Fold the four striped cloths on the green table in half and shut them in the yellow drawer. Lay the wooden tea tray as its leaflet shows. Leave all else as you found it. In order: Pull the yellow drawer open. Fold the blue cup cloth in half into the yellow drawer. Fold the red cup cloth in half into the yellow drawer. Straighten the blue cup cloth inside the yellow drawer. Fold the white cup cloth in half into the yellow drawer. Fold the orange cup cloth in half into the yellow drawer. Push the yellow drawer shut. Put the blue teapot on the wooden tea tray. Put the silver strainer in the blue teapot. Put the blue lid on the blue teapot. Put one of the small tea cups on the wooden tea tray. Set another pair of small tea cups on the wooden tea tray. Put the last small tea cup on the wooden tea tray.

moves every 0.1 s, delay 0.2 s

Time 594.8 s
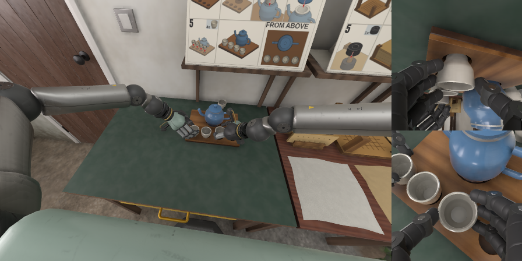C552 R530634355465575557585500552046t500469645i523525646m500533647r477526646e618544288 L496638361565575508488499599046t500531645i523475646m500468647r477475646e390556315

hold
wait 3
R500500499 Lt500493499m500509499r500499500
R500501499m500490499r500497499 Li500501500
R500502499
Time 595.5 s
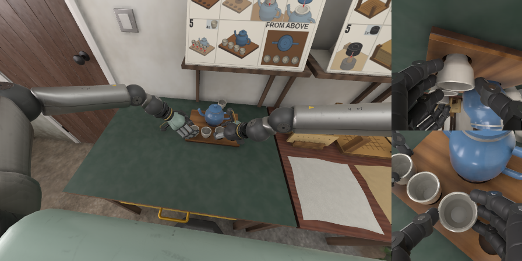C552 R530634355465575557585500552046t500469645i523525646m500533647r477526646e618544288 L496638362565575508488500599046t500531645i523475646m500468647r477476646e390556315

R500502499 Lt500494499
R500502499 Lm500508499
R500502499
R500502499 Li500501500r500499500
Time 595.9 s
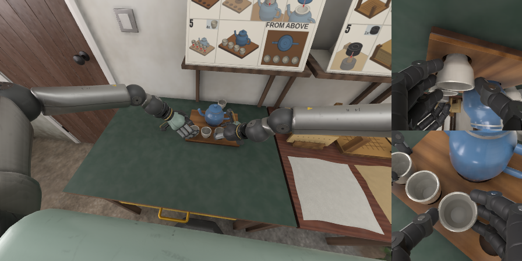C552 R530635355465575557585500552046t500469645i523525646m500533647r477526646e618545288 L496638362565575508488500599046t500531645i523475646m500467647r477475646e390556315

R500503499 Lt500495499m500509498
R501502500
R501502500
R500502499
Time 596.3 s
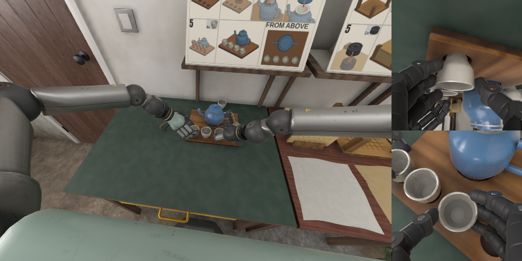C552 R530637355465575557585500552046t500469645i523525646m500533647r477526646e618546289 L496638362565575508488500599046t500531645i523475646m500467647r477475646e390556315

R500502499 Lt500493499r500501500
R500499499 Lm500509499
hold
hold
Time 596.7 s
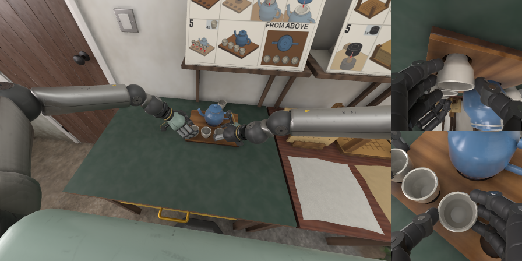C552 R530637356465574557585500552046t500469645i523525646m500533647r477526646e618547289 L496638362565575508488499599046t500531645i523475646m500468647r477475646e390556315

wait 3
Rt500504499m500495499r500499499 Lt500496499m500506499
Rt500501500m500499500r500499500 Lt500499500i500501500m500501500
Rt500499500i500501500m500501500r500501500 Lt500501500i500499500m500499500r500499500
hold
Rt500499500i500502500m500501500r500502500 Lt500501500i500498500m500499500r500498500
Rt500498500i500502500m500501500 Lt500501500i500498500m500499500r500498500
Rt500495500i500505500m500505500r500505500 Lt500505500i500495500m500495500r500495500
Rt500491500i500511501m500507500r500510501 Lt500509499i500489500m500493499r500489500
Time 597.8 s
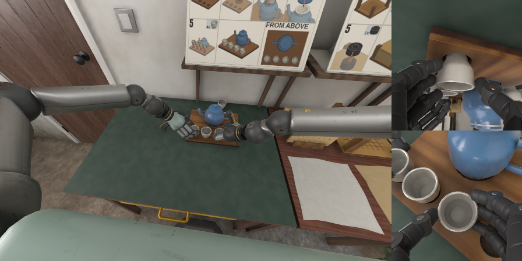C552 R530637355465575557585500552050t500468645i523527646m500535647r477527646e618546289 L496638362565575508488499599050t500533645i523473646m500466647r477474646e390556315

Rt500491500i500513501m500508499r500512501 Lt500510499i500487500m500491499r500487500
Rm500504499r500510501 Lr500489500
Rm500501499 Lt500504500m500498500
Rm500499500
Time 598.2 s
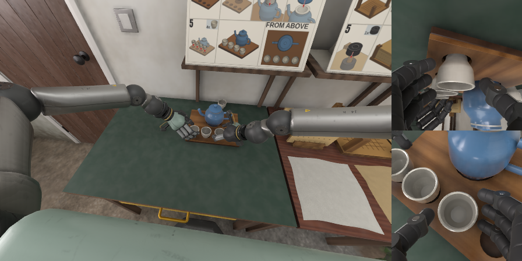C552 R530637355465575557585500552063t500460645i523537647m500541647r477537647e618546289 L496638362565575508488499599064t500540645i523463646m500459646r477464646e390556315

Lm500502500
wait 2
R501493494m500499500 L497495499
R503488490 L494491498
R504486489 L493489498
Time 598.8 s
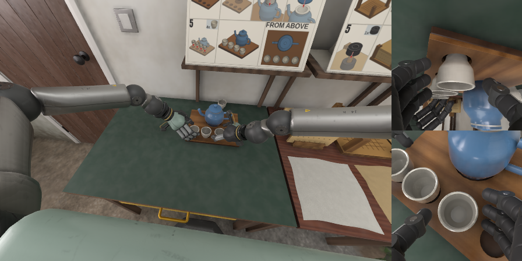C552 R530637355465575557585500552065t500458645i523540647m500541647r477540647e618546289 L496638362565575508488499599067t500543645i523460646m500458646r477460646e390556315

R506487490 L493488498
R508490492 L491488498
R510493495500501500500 L490489498
R513495497500502500500 L489490497
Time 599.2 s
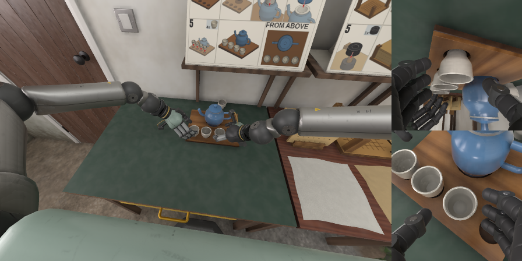C552 R532632352465574557585500552065t500458645i523540647m500541647r477540647e621544285 L493634361565575508488499599067t500543645i523460646m500459646r477460646e387554313

R516496499501502500500 L488489496
R520496499501502501500 L487489496
R523497499501503501500 L487490496
R523498500 L487490495
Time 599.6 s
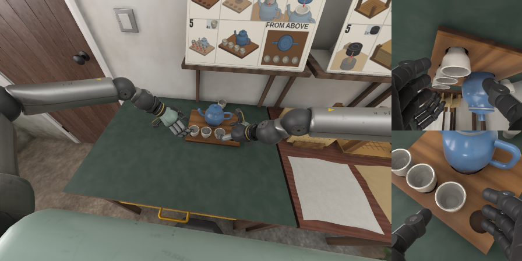C552 R538630350467574558586499550065t500458645i523540647m500541647r477540647e625543280 L488629360565575508488499599067t500543645i523459646m500459646r477460646e383552310

R522498502500503500500 L486490495t500501500i500498500m500499500r500498500
R521499504501503500500 L484490495t500505500i500494500m500495500r500494500
R520500505501503501500e507501489 L484490495t500508500i500491500m500492500r500491500
R522501507501503501500 L484490494t500511500i500489500m500489500r500489500
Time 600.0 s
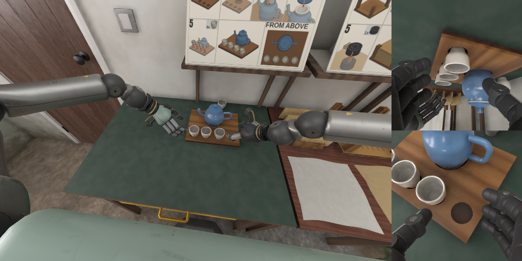C552 R547629351468573560588500547065t500458645i523540647m500541647r477540647e630544272 L482625359565575509488499599067t500543645i523459646m500459646r477459646e378550305

R523500510501502500500 L484491493t500512500i500488500m500488500r500488500
R524501513501503500500 L483491493t500511500i500490500m500490500r500490500
R523501515501503500500 L483492493
R522501516501503500500 L483493493
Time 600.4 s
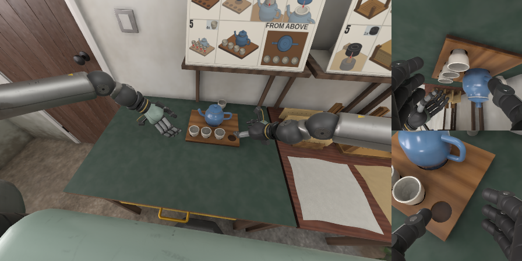C552 R557630354470572562590500543065t500458645i523540647m500541647r477540647e634545267 L475622357565575509488499599086t500552645i523448647m500448646r477448646e374549300

R522501518501503501500 L484493493
R520501520501503501500 L484494493
R519501521502503500500 L484495492
R515502522502503500500 L484496492
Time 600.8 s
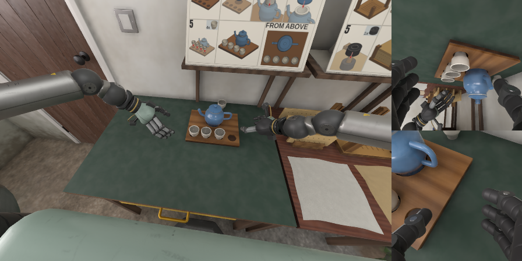C552 R567631362472571564592500539065t500458645i523540647m500541647r477540647e635546265 L467619354565575509488499599099t500559645i523442647m500442646r477442646e369549294

R512502522501503500500e493498512 L485496492
R508502522501502500500 L486496493e493498489
R504501522501502500500 L486497494
R501502523 L488498494
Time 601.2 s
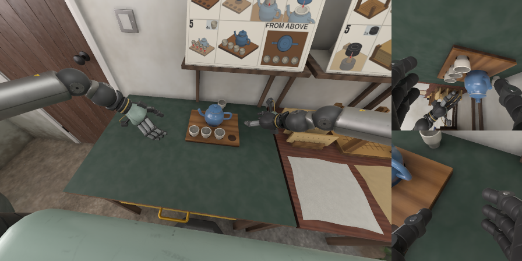C552 R575631373475570567594500535065t500458645i523540647m500541647r477540647e632546270 L460616351565575508488499599100t500560645i523442647m500442646r477442646e364548286

R498502526 L490499493
R495503527 L494499496
R494504527
R492504526
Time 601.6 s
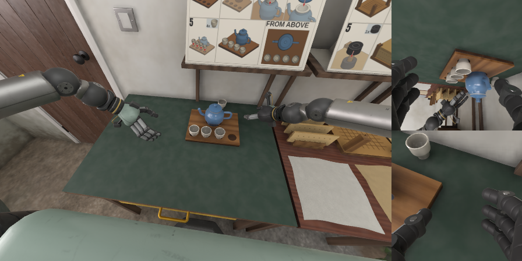C552 R575632382476570568594500534065t500458645i523540647m500541647r477540647e628547276 L455615349565575508488499599100t500560645i523442647m500442646r477442646e362548283

R491502526 L500499499
R490502522500501500500
R489501519
R488500515
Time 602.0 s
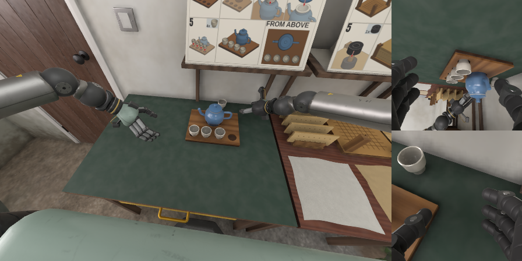C552 R572634394476570568594500534065t500458645i523540647m500541647r477540647e621548285 L455615349565575508488499599100t500560645i523442647m500442646r477442646e362548283

R488500512
R487499511
R486499510
R485499508
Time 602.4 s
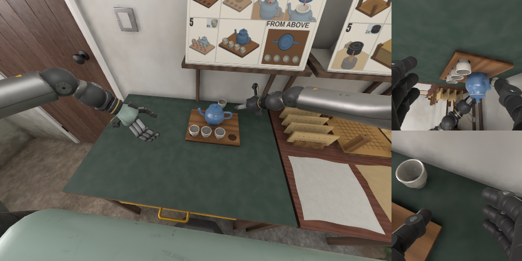C552 R567634402476570568594500533065t500458645i523540647m500541647r477540647e615550292 L455615349565575508488499599100t500560645i523442647m500442646r477442646e362548282

R484500507
R483499507
R482499507
R481499506
